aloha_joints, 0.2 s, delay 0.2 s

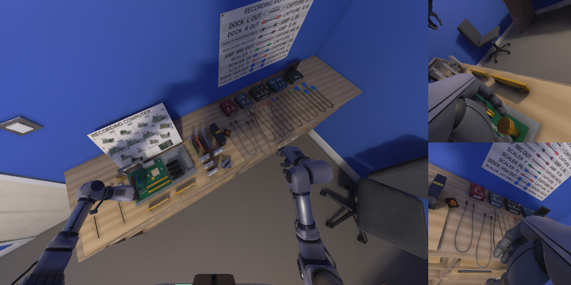R joints -7 18 124 14 -78 9, 433 -331 247, 0 0 -100, 100 2 0, 32, tips 15 23 124, 23 70 125, 5 70 126, -13 70 122, -33 70 109. L joints -16 46 88 84 -76 -101, 264 444 74, 0 0 -100, -3 100 0, 17, tips 14 -25 123, 22 -68 126, 5 -45 63, -12 -42 56, -27 -39 52. Torso joints 776. Base. Head 0 66. Camera 220 0 926, 41 0 -91, 0 -100 0
[-0.282, 0.799, 1.533, 1.471, -1.329, -1.757, 0.17, 0.014, -0.025, 0.123, 0.022, -0.068, 0.126, 0.005, -0.045, 0.063, -0.012, -0.042, 0.056, -0.027, -0.039, 0.052, -0.123, 0.322, 2.161, 0.243, -1.367, 0.164, 0.33, 0.015, 0.023, 0.124, 0.023, 0.070, 0.125, 0.005, 0.070, 0.126, -0.013, 0.070, 0.122, -0.033, 0.070, 0.109, 0.776, 0.000, 0.000, 0.000, 0.002, 1.148]

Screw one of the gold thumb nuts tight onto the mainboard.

[-0.593, 0.901, 1.727, 1.466, -0.639, -1.067, 0.18, 0.015, -0.024, 0.125, 0.022, -0.068, 0.126, 0.005, -0.043, 0.073, -0.011, -0.040, 0.065, -0.027, -0.038, 0.059, -0.123, 0.324, 2.161, 0.244, -1.367, 0.165, 0.33, 0.015, 0.023, 0.124, 0.023, 0.070, 0.125, 0.005, 0.071, 0.125, -0.013, 0.070, 0.122, -0.033, 0.070, 0.109, 0.776, 0.000, 0.000, 0.000, 0.002, 1.148]
